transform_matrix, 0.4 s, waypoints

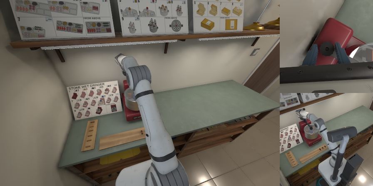R 787 -13 279, 25 -38 -89, -83 -56 1, 41. Base. Camera 7 127 731, 75 -21 -63, -27 -96 0
matrix: 0.497 -0.832 0.247 0.787 -0.740 -0.555 -0.380 -0.013 0.453 0.007 -0.891 0.279; gripper: 0.041
base: 0.000 0.000 0.000

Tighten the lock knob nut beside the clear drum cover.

matrix: 0.875 -0.195 0.443 0.786 -0.173 -0.981 -0.090 -0.014 0.452 0.002 -0.892 0.280
